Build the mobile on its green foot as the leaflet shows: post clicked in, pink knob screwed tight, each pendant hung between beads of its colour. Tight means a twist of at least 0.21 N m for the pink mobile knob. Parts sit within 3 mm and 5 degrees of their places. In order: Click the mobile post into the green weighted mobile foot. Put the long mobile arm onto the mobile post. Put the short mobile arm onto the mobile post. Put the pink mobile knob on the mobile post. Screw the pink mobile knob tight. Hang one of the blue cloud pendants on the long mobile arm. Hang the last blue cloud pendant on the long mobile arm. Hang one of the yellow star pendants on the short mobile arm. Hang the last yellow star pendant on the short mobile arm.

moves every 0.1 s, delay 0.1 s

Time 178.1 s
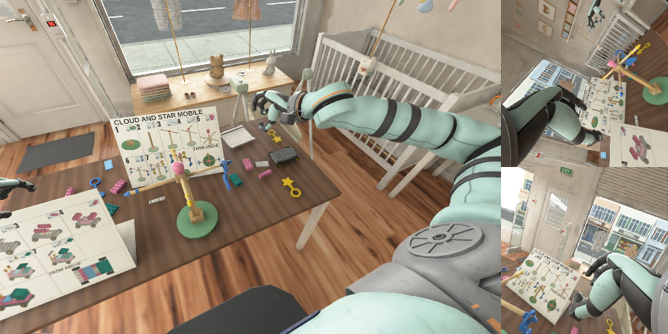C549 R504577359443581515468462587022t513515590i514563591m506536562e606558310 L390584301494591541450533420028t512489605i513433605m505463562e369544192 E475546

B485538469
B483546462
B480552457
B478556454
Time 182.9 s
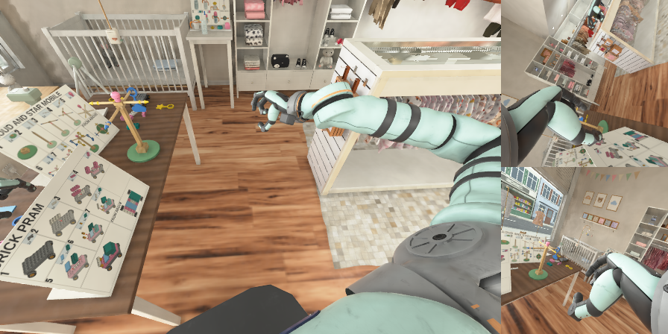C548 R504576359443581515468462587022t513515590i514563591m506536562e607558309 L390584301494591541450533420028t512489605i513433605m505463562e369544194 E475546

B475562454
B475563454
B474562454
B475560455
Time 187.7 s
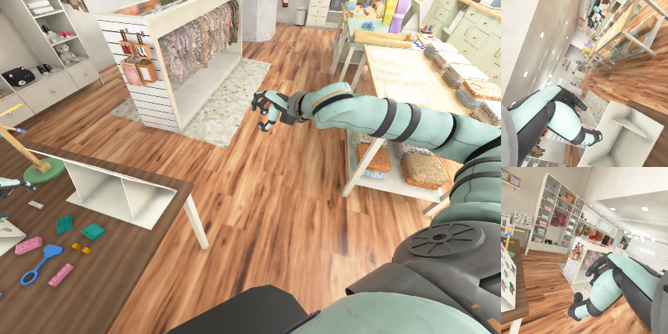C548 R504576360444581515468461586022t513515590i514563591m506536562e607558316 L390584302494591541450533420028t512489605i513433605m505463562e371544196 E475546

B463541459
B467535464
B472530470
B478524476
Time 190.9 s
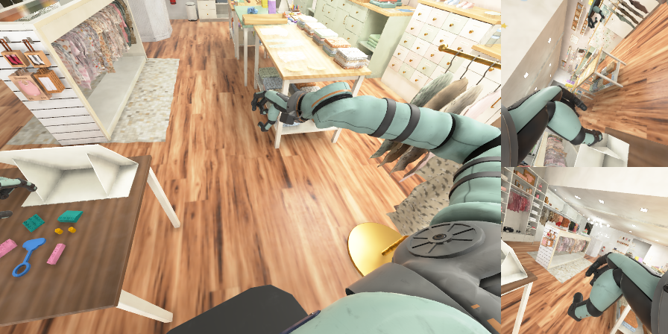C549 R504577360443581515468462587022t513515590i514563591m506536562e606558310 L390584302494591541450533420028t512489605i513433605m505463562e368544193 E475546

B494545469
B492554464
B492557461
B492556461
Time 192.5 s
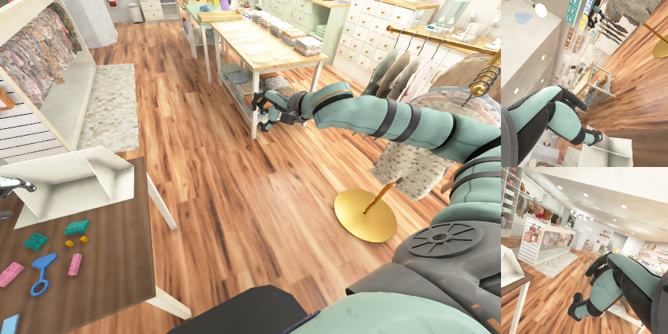C548 R504576360444581515468461586022t513515590i514563591m506536562e608558310 L390584302494591541450533420028t512489605i513433605m505463562e370544194 E475546

hold
E501500
E512500
E537499
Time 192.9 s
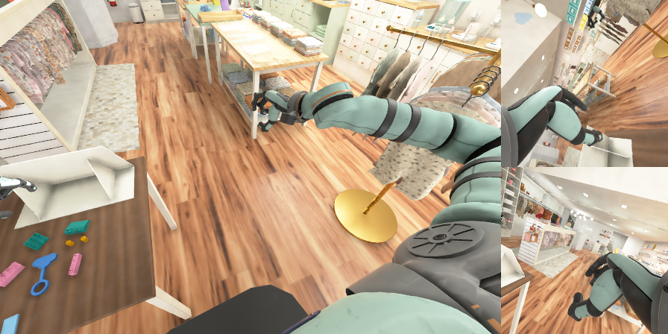C548 R505576360444581515468462587022t513515590i514563591m506536562e607558309 L390584302494591541450533420028t512489605i513433605m505463562e369544195 E476546

E569498
E601497
E626496
E641496
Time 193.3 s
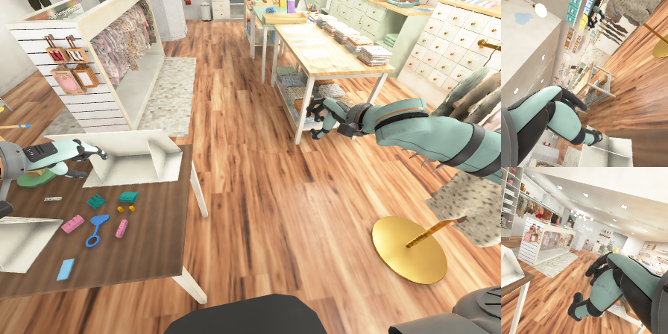C548 R554576347454581536504461592022t513515590i514563591m506536562e630558262 L427584338511591540423533445028t512489605i513433605m505463562e366544247 E498545

E644496
E634496
E614496
E583497
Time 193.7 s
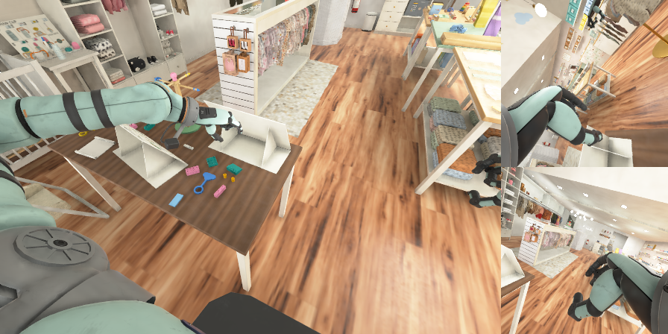C547 R612577296482581556555461574022t513515590i514563591m506536562e626559182 L501585360531591527406533498028t512489605i513433605m505463562e399544319 E532544

E548498
hold
hold
hold
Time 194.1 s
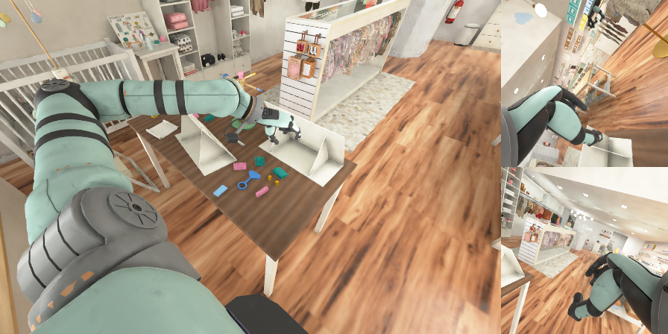C546 R621577276491581558566461564022t513515590i514563591m506536562e616559162 L522585358535591522407533514028t512489605i513433605m505463562e416545334 E542544

hold
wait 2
B500502500
B500511499
B500526497
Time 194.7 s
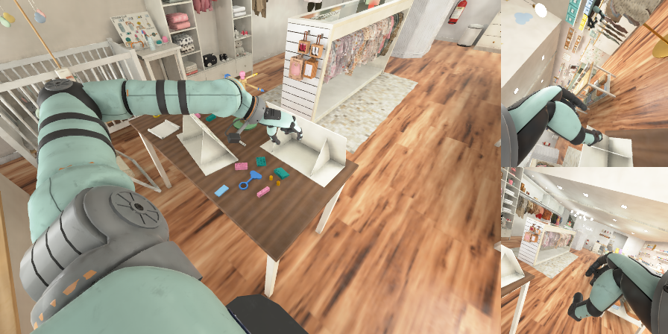C546 R621577276491581558567462564022t513515590i514563591m506536562e615559163 L523585358535591522407533514028t512489605i513433605m505463562e414545336 E542544

B500539496
B500546496
B500546496
B500539496
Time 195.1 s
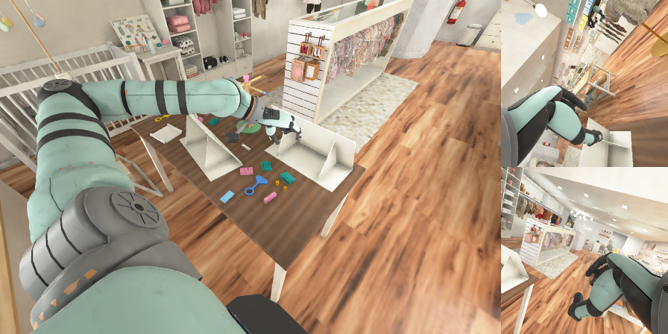C546 R621577276492581558566461564022t513515590i514563591m506536562e614559164 L522585358536591521407533514028t512489605i513433605m505463562e414545336 E542544

B500525497
B502511499
B507511499
B515523497
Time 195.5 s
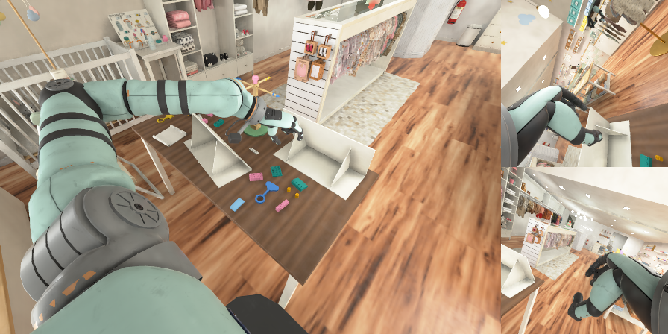C546 R623577275492581558567461564022t513515590i514563591m506536562e617559161 L524585357536591522407533514028t512489605i513433605m505463562e418545335 E542544

B523534496
B526539496
B525539496
B520531497
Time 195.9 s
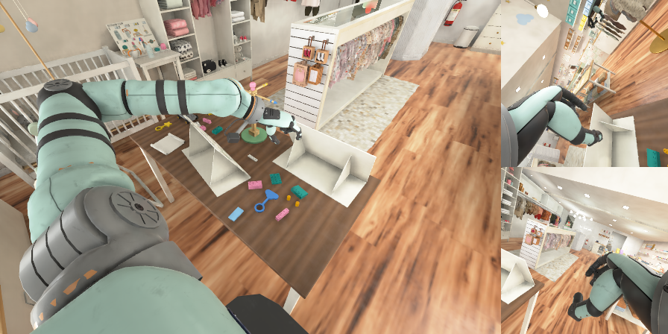C546 R620577277491581558567461564022t513515590i514563591m506536562e615560165 L522585359535591522407533514028t512489605i513433605m505463562e414545336 E542544

B512518498
hold
hold
hold
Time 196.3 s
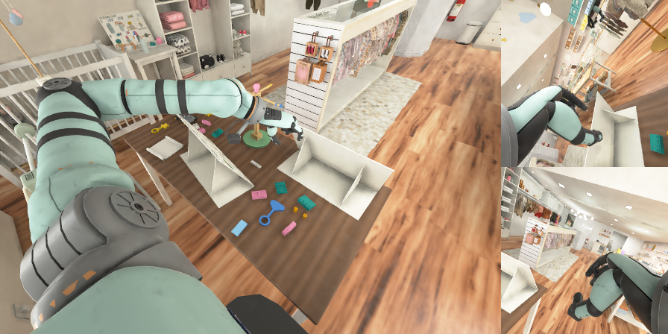C546 R622577274492581558567462564022t513515590i514563591m506536562e616558158 L523585356536591521407533514028t512489605i513433605m505463562e416544332 E542544

hold
hold
hold
hold
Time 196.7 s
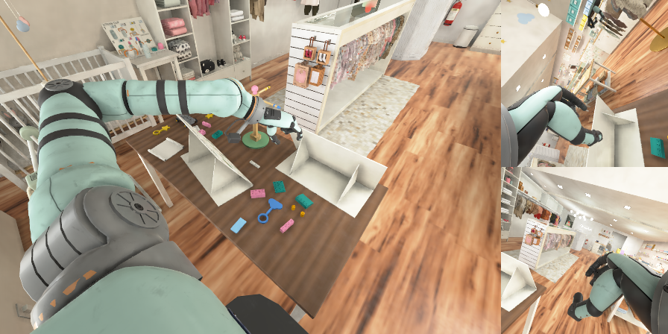C546 R621577276492581558567462564022t513515590i514563591m506536562e616559162 L523585358535591522407533514028t512489605i513433605m505463562e416545335 E542544

hold
hold
hold
Li500499501
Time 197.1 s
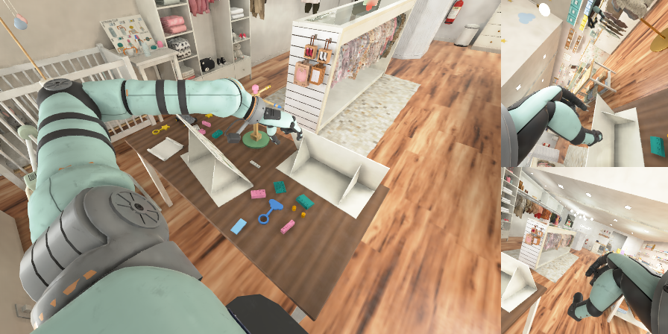C546 R621577276492581558567461564022t513515590i514563591m506536562e616559162 L523585358536591522407533514028t512489605i513433605m505463562e416545335 E542544

Lt500504500i500494501
Lt500512500i500487500
Lt500518499i500483499
Lt500517499i500485498
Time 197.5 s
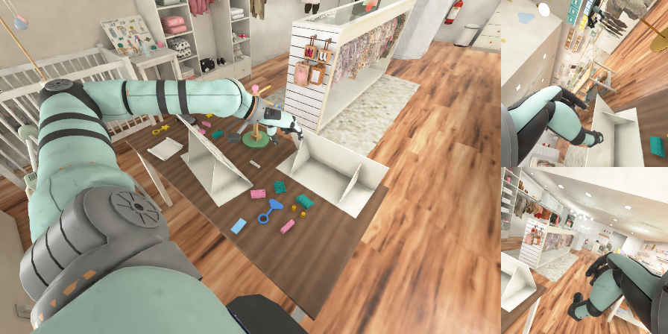C546 R621577276492581558567462564022t513515590i514563591m506536562e616559162 L523585358535591521407533514036t512493605i513426606m505463562e416545334 E542544

hold
hold
hold
Lt500501500
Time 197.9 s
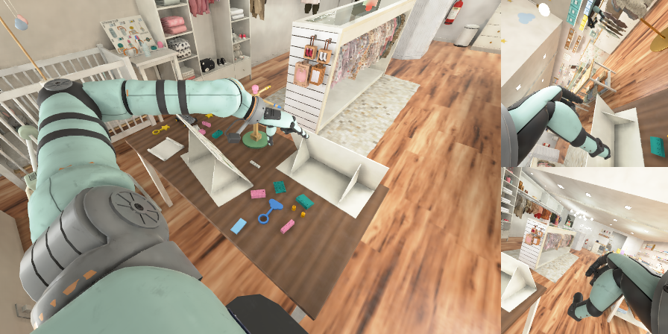C546 R621577276492581558567462564022t513515590i514563591m506536562e616559162 L523585358535591522407533514060t512510603i513411604m505463562e416545334 E542544

hold
L499502499501501500500t500492500i500505501
L499510500502502500500t500487496i500510498
L498522501504503501500t500485490i500511494
L497536502506506501500t500487488i500512487
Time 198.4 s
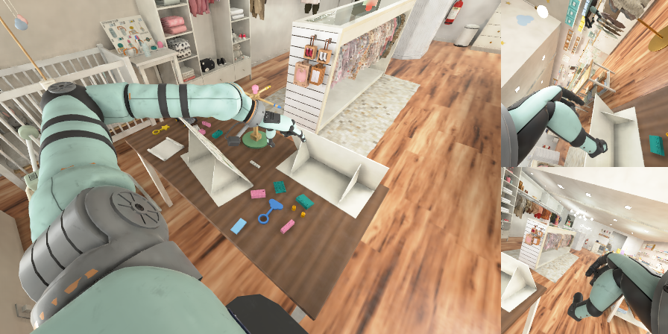C546 R621577276492581558567461564022t513515590i514563591m506536562e616559162 L522591358535590524407532518042t513497600i513422602m505463562e416548335 E542544

L496546503507507501500t501489491i501511489
L495552504508508502500t501489495i501510493
L495555503509508502500t501491498i501510498
L495556503509508502500i500505500
